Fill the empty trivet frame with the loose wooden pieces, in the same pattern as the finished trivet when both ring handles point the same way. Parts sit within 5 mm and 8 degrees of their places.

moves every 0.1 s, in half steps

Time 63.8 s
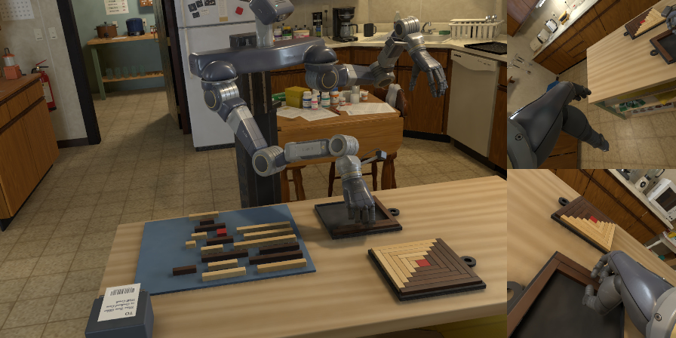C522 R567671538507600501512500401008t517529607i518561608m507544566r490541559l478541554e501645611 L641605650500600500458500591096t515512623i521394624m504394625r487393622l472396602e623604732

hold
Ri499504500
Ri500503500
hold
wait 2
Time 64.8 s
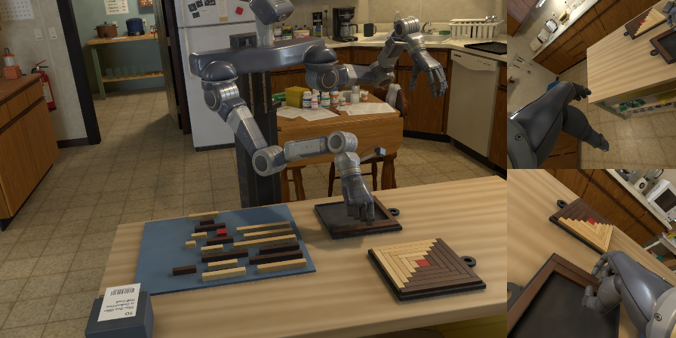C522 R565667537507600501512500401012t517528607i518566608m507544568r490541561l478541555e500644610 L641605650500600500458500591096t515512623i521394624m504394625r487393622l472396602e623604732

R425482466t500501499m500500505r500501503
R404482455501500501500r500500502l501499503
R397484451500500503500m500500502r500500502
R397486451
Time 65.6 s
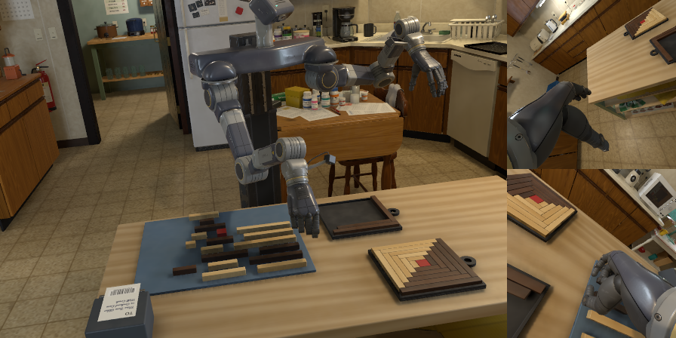C522 R523663516505600501512501401010t517529606i518565608m507544574r490541566l479539559e484647603 L641605650500600500458500591096t515512623i521394624m504394625r487393622l472396602e623604732

R404504455
R412506459
R430510469
R450510478499500501500
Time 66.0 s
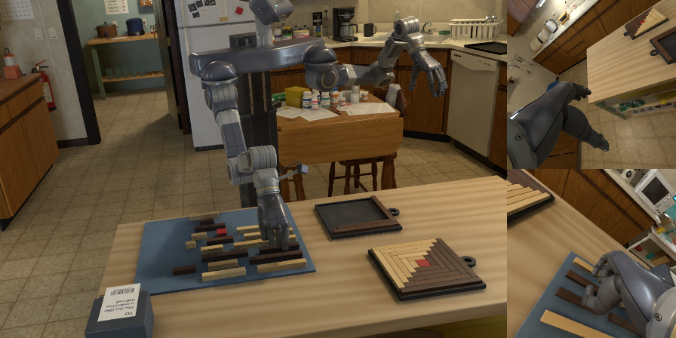C522 R504664507505600501512501401010t517529606i518565608m507544574r490541566l479539559e477646599 L641605650500600500458500591096t515512623i521394624m504394625r487393622l472396602e623604732

R474506489
hold
hold
hold
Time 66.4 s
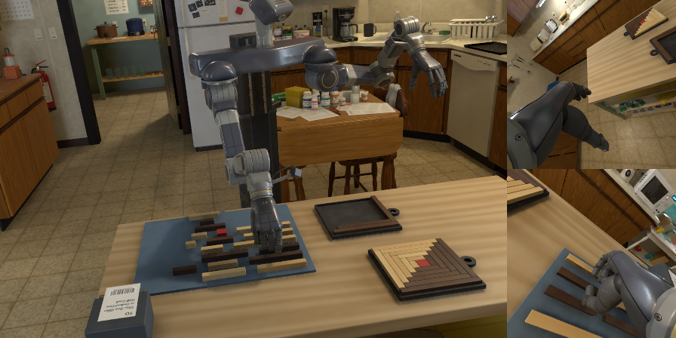C522 R501665505504600501512500401010t517529606i518565608m507544574r490541566l479539559e476646599 L641605650500600500458500591096t515512623i521394624m504394625r487393622l472396602e623604732

hold
R500512503
R500526503
R499526501
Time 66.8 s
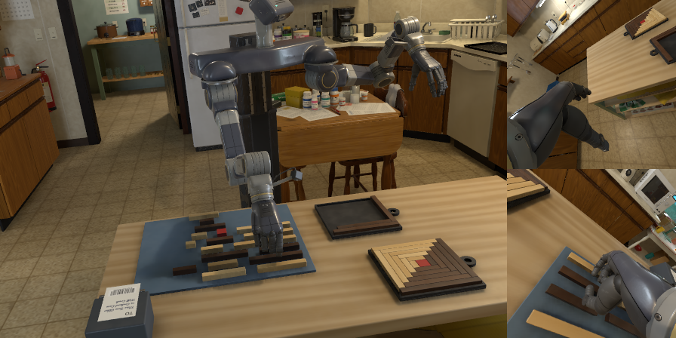C522 R501668505504600501512500401010t517529606i518565608m507544574r490541566l479539559e476647600 L641605650500600500458500591096t515512623i521394624m504394625r487393622l472396602e623604732

R499520501
R499512501
R499504501
hold
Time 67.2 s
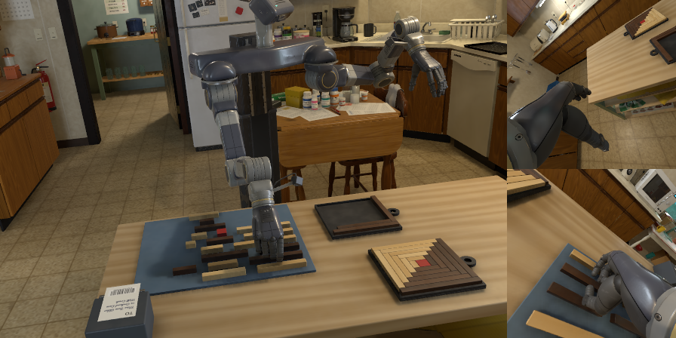C522 R501671505504600501512500401010t517529606i518565608m507544574r490541566l479539559e476648601 L641605650500600500458500591096t515512623i521394624m504394625r487393622l472396602e623604732

Rt500504500i500496500
Rt500505500i500495500
Ri500495500
Ri501495500
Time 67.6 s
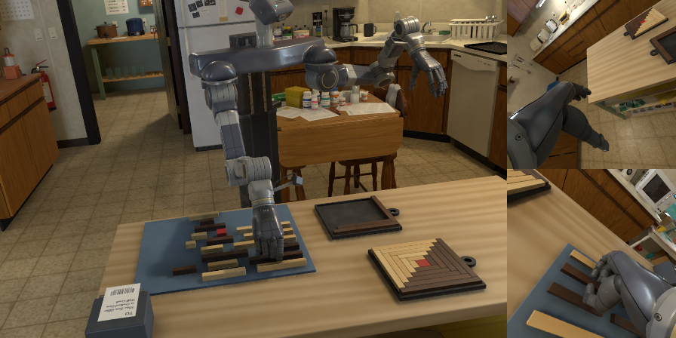C522 R502671505504600501512500401004t517533606i518561608m507544574r490541566l479539559e476648601 L641605650500600500458500591096t515512623i521394624m504394625r487393622l472396602e623604732

Rt500499500i500497500
Rt500499499i500498498m500500499r500500499
Rt500501499i500498498m500500497r500500497l500500498
Rt501503498i501497498
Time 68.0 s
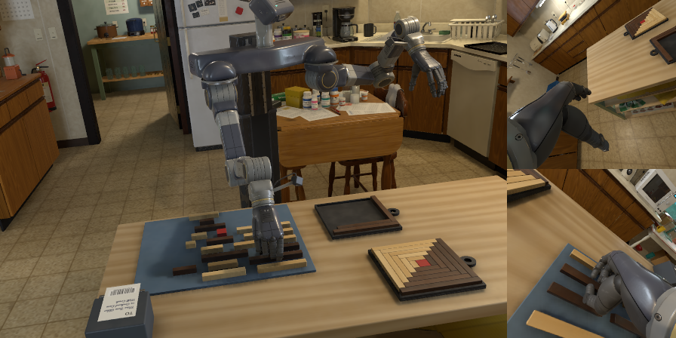C522 R501671505504600501512500401004t517532606i518559607m507544573r490541565l479539559e476648601 L641605650500600500458500591096t515512623i521394624m504394625r487393622l472396602e623604732

Rm500500497r500500497l501500497
Rt500503499m500500497r500500497
Rt500502499i500496499m500500497l501501498
Rm500500497r499500497l500501498
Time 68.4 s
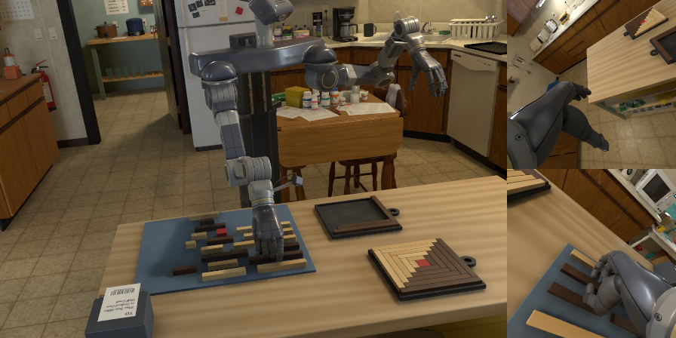C522 R501671505504600501512500401004t518533606i518560608m507544569r491541561l479539556e476648601 L641605650500600500458500591096t515512623i521394624m504394625r487393622l472396602e623604732

R497492500
R497484500
R499472501
R501464504500498500500m500500499r500501499l500501499
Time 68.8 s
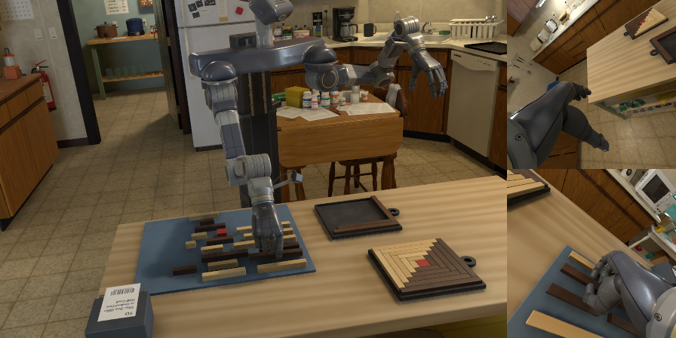C522 R501668505504600501512500401004t518533606i518559608m507544567r490541560l479540554e476647600 L641605650500600500458500591096t515512623i521394624m504394625r487393622l472396602e623604732

R515470516500488500500
R536480530501478499500
R559486546501464499500
R577486559500452500500
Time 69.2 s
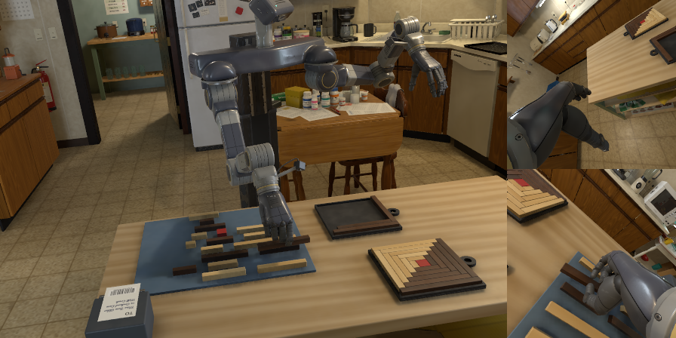C522 R509663511504600502529500404004t518533606i518559608m507544566r490541559l478541554e477647601 L641604650500600500458500591096t515512623i521394624m504394625r487393622l472396602e623604732

R583488565500448500500
R583490565501446499500
R584492564501446499500
R584494564501448499500
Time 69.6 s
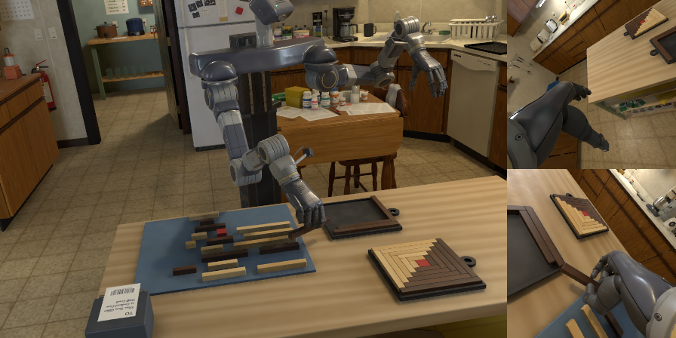C522 R528661526503600503565501424004t518533606i518559608m507544566r490541559l478541554e481649603 L641605650500600500458500591096t515512623i521394624m504394625r487393622l472396602e623604732

R583496565501448499500
R583498565501446499500
R584498564501448499500
R583500565503448497500
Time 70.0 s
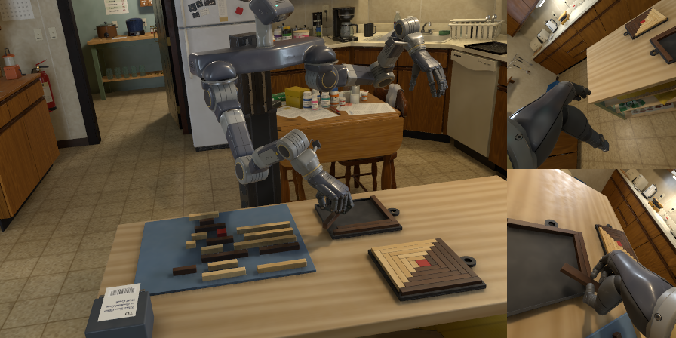C522 R547660541501600505590501455004t518533606i518559608m507544566r490541559l478541554e486647603 L641605650500600500458500591096t515512623i521394624m504394625r487393622l472396602e623604732

R583502565503448497500
R581504564501448499500
R577506559501452499500
R569506553500456497500
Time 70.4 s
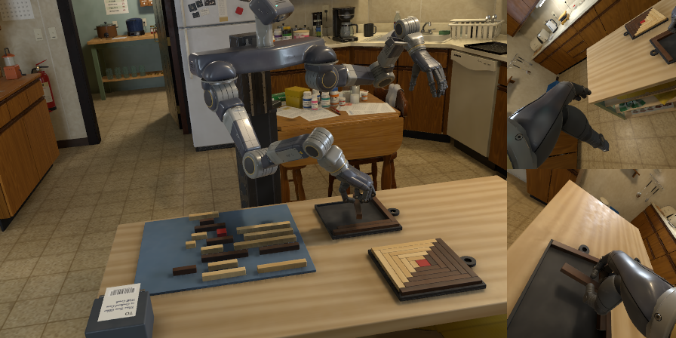C522 R566662555499600507600501494004t518533606i518559608m507544566r490541559l478541554e494642603 L641605650500600500458500591096t515512623i521394624m504394625r487393622l472396602e623604732

R554508543500466497500
R537508531500476497500
R516506518500488500500
hold
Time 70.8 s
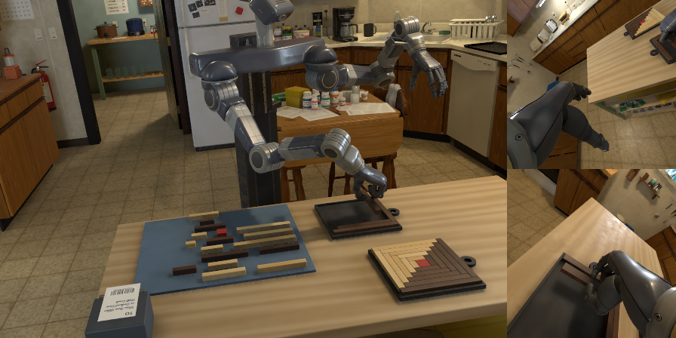C522 R575664562499600506599500513004t518533606i518559608m507544566r490541559l478541554e499638603 L641605650500600500458500591096t515512623i521394624m504394625r487393622l472396602e623604732

hold
R497498500500500497500
hold
hold
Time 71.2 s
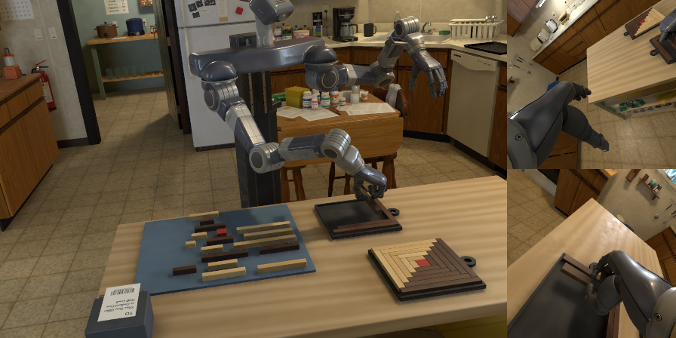C522 R575664562499600507599500513004t518533606i518559608m507544566r490541559l478541554e499638603 L641605650500600500458500591096t515512623i521394624m504394625r487393622l472396602e623604732

R510512502501498501500
R523526501503496503500
R518528502
R506522500
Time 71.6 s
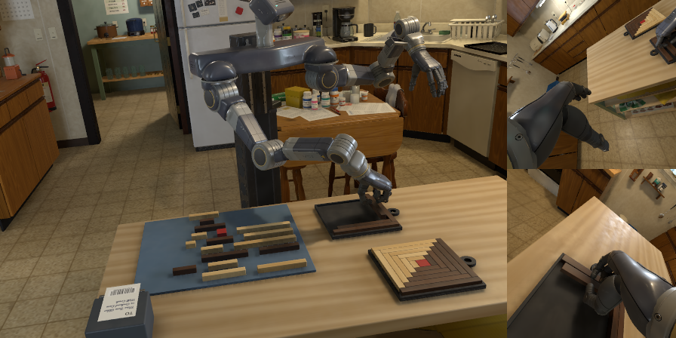C522 R579668562498600508599501515004t518533606i518559608m507544566r490541559l478541554e501636603 L641605650500600500458500591096t515512623i521394624m504394625r487393622l472396602e623604732

R501516499
R506508497
R507502496
R506500497i501497499
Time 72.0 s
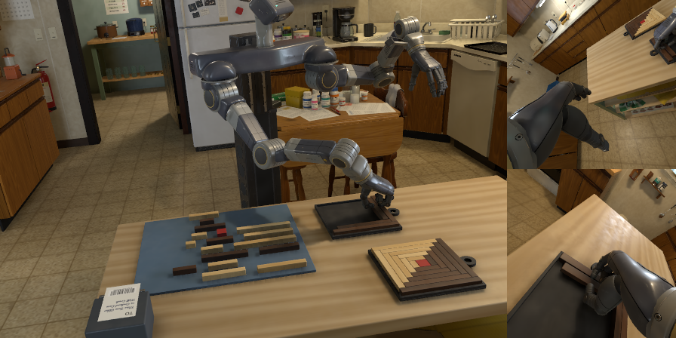C522 R580671561498600508599501515004t518533606i518559608m507544566r490541559l478541554e502635602 L641604650500600500458500591096t515512623i521394624m504394625r487393622l472396602e623604732

Rt500501500i500499500
Rt500499500i500501500
Rt500498500i500503500
Rt499496499i499504500
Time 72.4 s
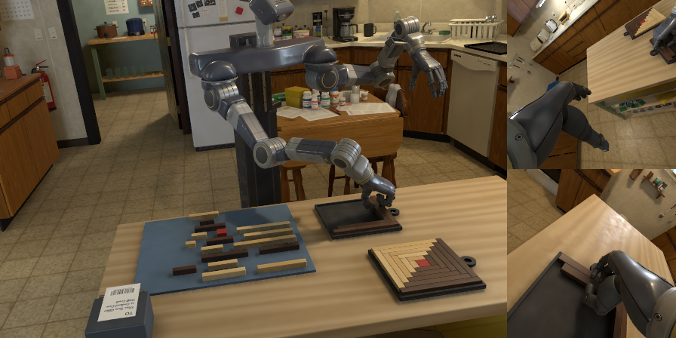C522 R581671561498600508599501515005t518532607i518560608m507544566r490541559l478541554e502634602 L641605650500600500458500591096t515512623i521394624m504394625r487393622l472396602e623604732

Rt500497500i499505501
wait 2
Ri500502500
Ri500502500
hold
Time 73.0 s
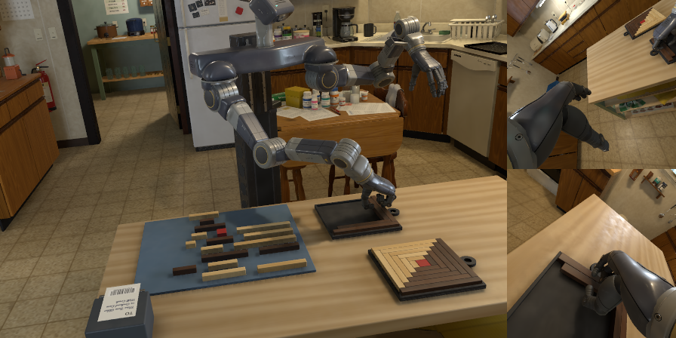C522 R581671561498600508599501515010t518529607i518564608m507544566r490541559l478541554e502634602 L641605650500600500458500591096t515512623i521394624m504394625r487393622l472396602e623604732

hold
R497488500i499502501
R493480498
R472478490499510499500i500501500m500500503r500500502l500500502
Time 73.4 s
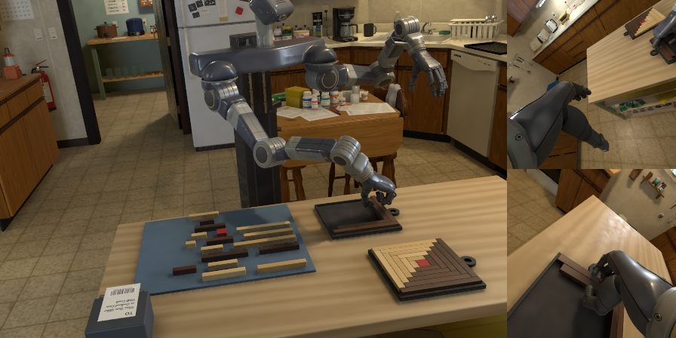C522 R580668560498600508599501514011t518529607i517566609m507544566r490541559l478541554e502634602 L641605650500600500458500591096t515512623i521394624m504394625r487393622l472396602e623604732

R446482480500520500500i500499500m500500505r500499505l501498503
R414484466500534500500i500499499m500500506
R390484455499544501500t499500500m499500505r500499504l501498503
R380486453499546501500l500500502
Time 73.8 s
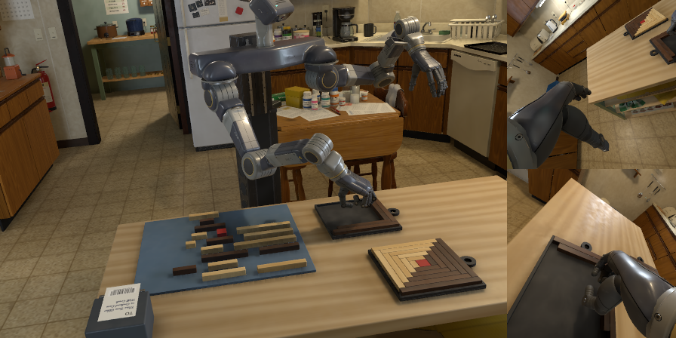C522 R560665552500600507599501486011t518529607i517565608m506543573r490540564l479539557e492644603 L641604650500600500458500591096t515512623i521394624m504394625r487393622l472396602e623604732

R381486452500546500500r500500502l500500502
R380490450500546500500m500500501
R380492450500548503500r500500501l500500501
R380492450500548503500
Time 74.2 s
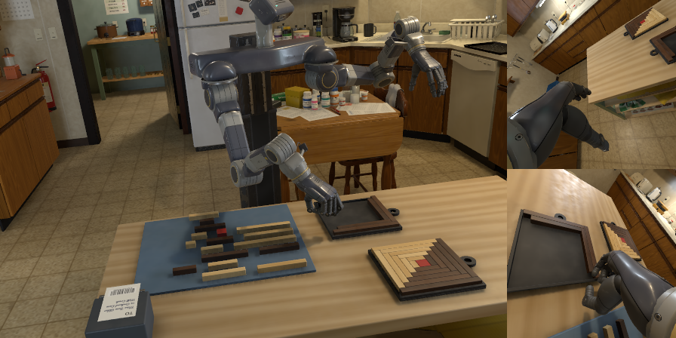C522 R534663540502600506587501452011t517529607i517565608m506543574r490540566l478539559e481651606 L641605650500600500458500591096t515512623i521394624m504394625r487393622l472396602e623604732

R381492452499546501500
R381496452499546501500
R381498452499548501500
R380498450499548501500
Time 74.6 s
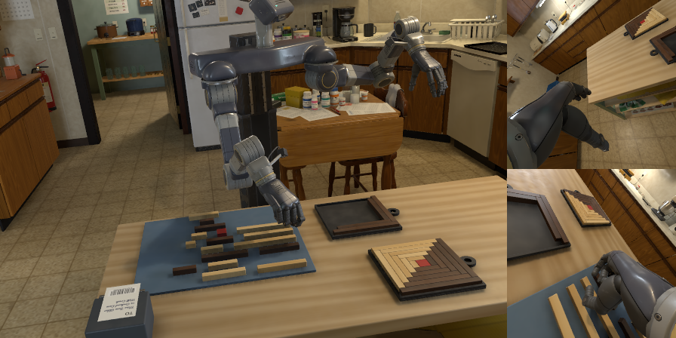C522 R508662529504600504564501423011t517529607i517565608m506543574r490540566l478539559e473654607 L641605650500600500458500591096t515512623i521394624m504394625r487393622l472396602e623604732

R381498452499546501500
R381500452499546501500
R384502452499546501500
R390504455499544501500
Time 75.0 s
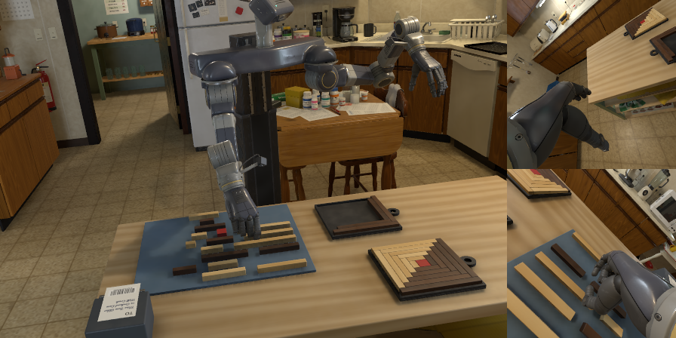C522 R482663518505600502533500406011t517529607i517565608m506543574r490540566l478539559e467653605 L641605650500600500458500591096t515512623i521394624m504394625r487393622l472396602e623604732

R400506460499540501500
R422508469499530501500
R446508480499522501500
R471504489499512501500
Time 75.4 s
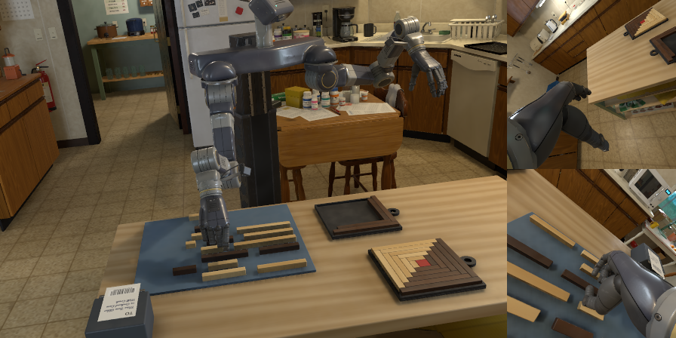C522 R467664511504600501512500401011t517529607i517565608m506543574r490540566l478539559e464652603 L640604650500600500458500591096t515512623i521394624m504394625r487393622l472396602e623604732

hold
hold
R500500503
R500502503
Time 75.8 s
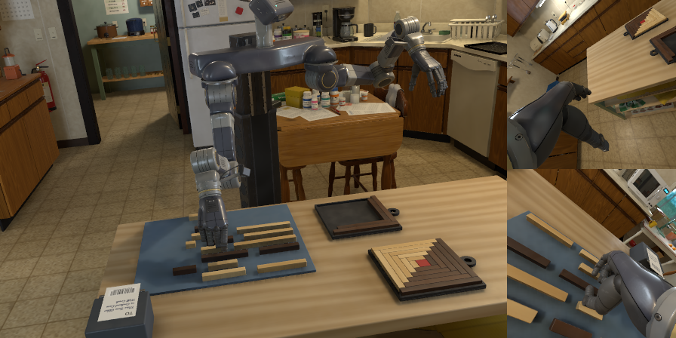C522 R467664511504600500512500401011t517529607i517565608m506543574r490540566l478539559e464652603 L641605650500600500458500591096t515512623i521394624m504394625r487393622l472396602e623604732

R501516504
R504532504501500501500
R503530503
R499520501
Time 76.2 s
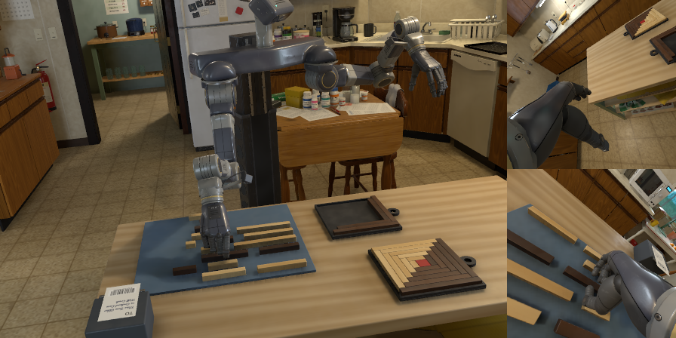C522 R467670511503600501512500401011t517529607i517565608m506543574r490540566l478539559e464653605 L641604650500600500458500591096t515512623i521394624m504394625r487393622l472396602e623604732

R499512501
R499506501
hold
hold
Rt500504500i500496500
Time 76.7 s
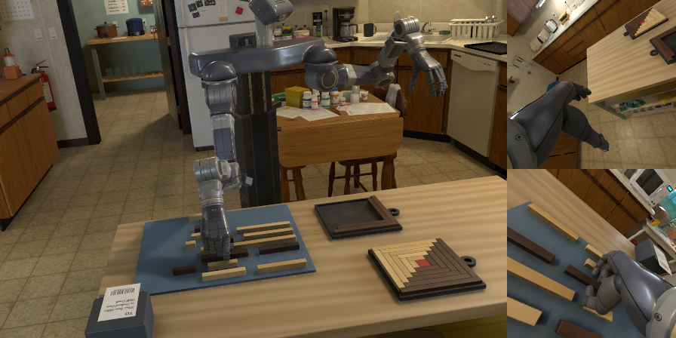C522 R467671511503600501512500401011t517529607i517566608m506543574r490540566l478539559e464654605 L641604650500600500458500591096t515512623i521394624m504394625r487393622l472396602e623604732

Rt500505500i500495500
hold
Ri500495500
Ri500495500
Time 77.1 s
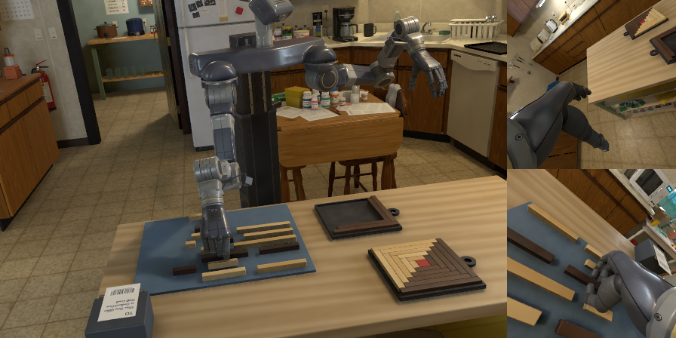C522 R467671511503600501512500401004t517533607i518561608m506543574r490540566l478539559e464654605 L641604650500600500458500591096t515512623i521394624m504394625r487393622l472396602e623604732

Rt500501500i500498500
Rt500499499i500499499
Rt501501498i501498498m500500497r500500497l501501498
hold
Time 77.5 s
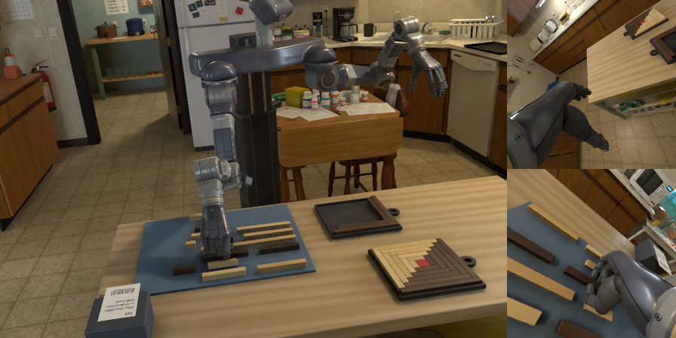C522 R467671511503600501512500401004t517532606i518559608m506543574r490540565l478539559e464654605 L641605650500600500458500591096t515512623i521394624m504394625r487393622l472396602e623604732

Rt501503499i501497499m500500497r500500497l501500497
Rt500503499m500500497r500500497l500500498
Rm500500497l500500498
Rm500500497r500501498l500501498
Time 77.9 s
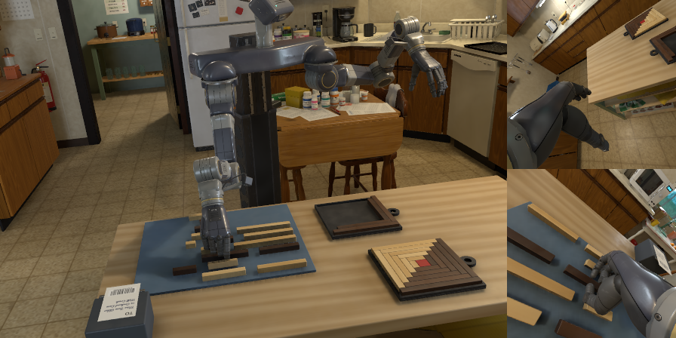C522 R467671511503600501512500401004t518533606i519559608m506543569r490540561l479540556e464654605 L641604650500600500458500591096t515512623i521394624m504394625r487393622l472396602e623604732

hold
R499494501m500501498r500501498l500501498
R499484501
R499470501
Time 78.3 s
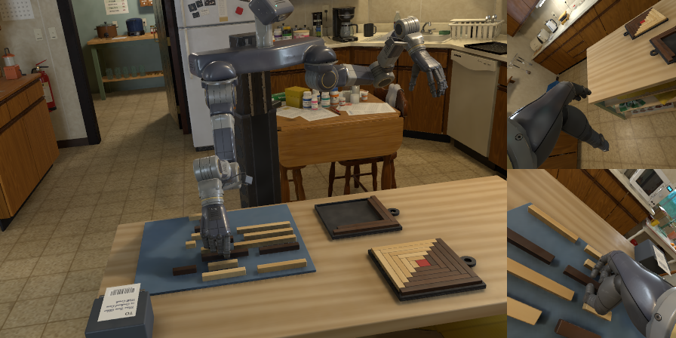C522 R467670511503600501512500401004t518533607i519559608m506544567r490541559l478541554e464654605 L641605650500600500458500591096t515512623i521394624m504394625r487393622l472396602e623604732

R503464503
R522470509
R547480519
R578486531
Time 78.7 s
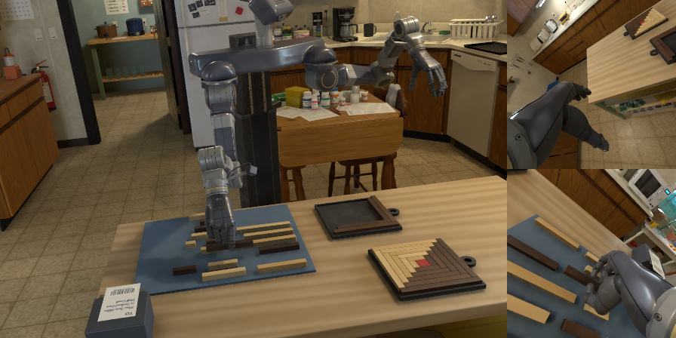C522 R473664513503600501512500401004t518533607i519559608m506544566r490541559l478541553e466653604 L640604650500600500458500591096t515512623i521394624m504394625r487393622l472396602e623604732

R602486539
R612488544501500499500
R610490542
R610494542
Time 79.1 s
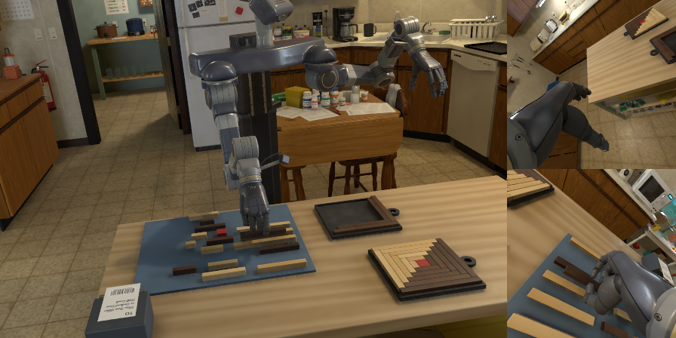C522 R497661522504600501512501401004t518533607i519559608m506544566r490541559l478541553e474655608 L641605650500600500458500591096t515512623i521394624m504394625r487393622l472396602e623604732

R610496542
R610498542500498497500
R610498542
R609500541
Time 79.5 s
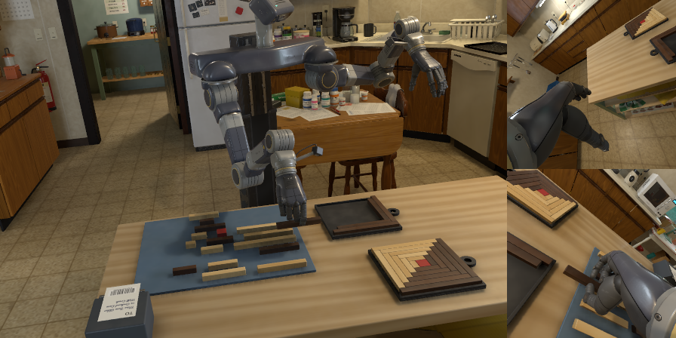C522 R522661532505600501513500401004t518533607i519559608m506544566r490541559l478541553e482655611 L641605650500600500458500591096t515512623i521394624m504394625r487393622l472396602e623604732

R609502541
R610502542
R609504541
R602508539
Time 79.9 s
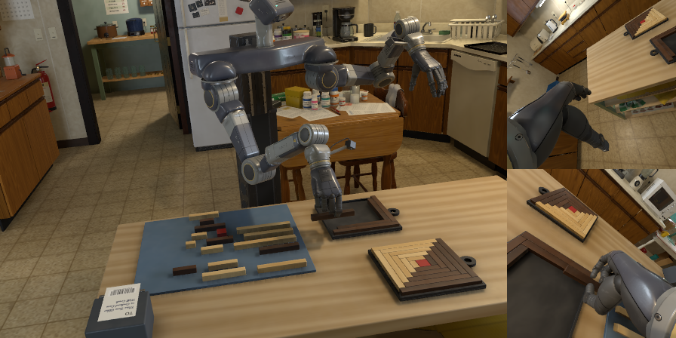C522 R547662541505600501513501401004t518533607i519559608m506544566r490541559l478541553e492652613 L641605650500600500458500591096t515512623i521394624m504394625r487393622l472396602e623604732

R591508536
R570508528500498497500
R549508520
R524506511
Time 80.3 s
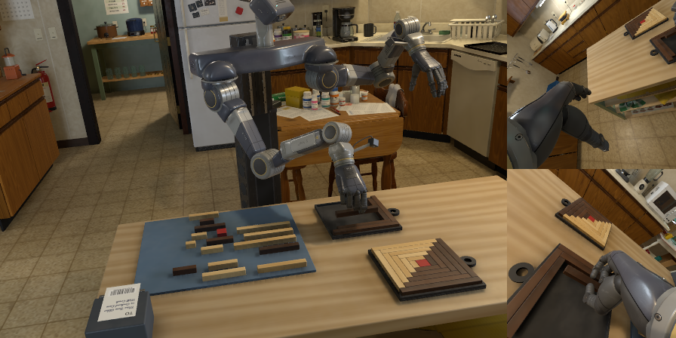C522 R564664548505600501513501401004t518533607i519559608m506544566r490541559l478541553e499648614 L641605650500600500458500591096t515512623i521394624m504394625r487393622l472396602e623604732

hold
hold
R496498501
R496500498
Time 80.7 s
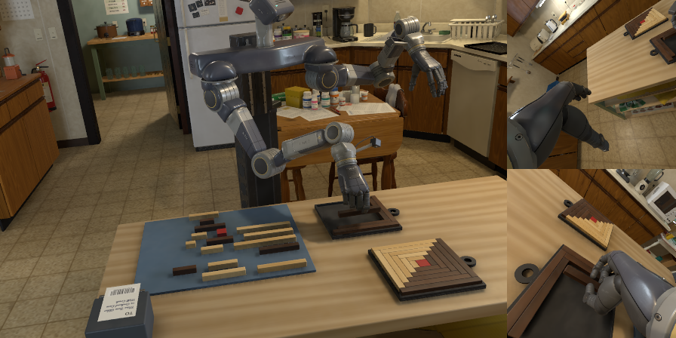C522 R565664548506600501514501401004t518533607i519559608m506544566r490541559l478541553e500648614 L641605650500600500458500591096t515512623i521394624m504394625r487393622l472396602e623604732

R496510484499502501500
R495520472499504501500
R495522477
R497522491
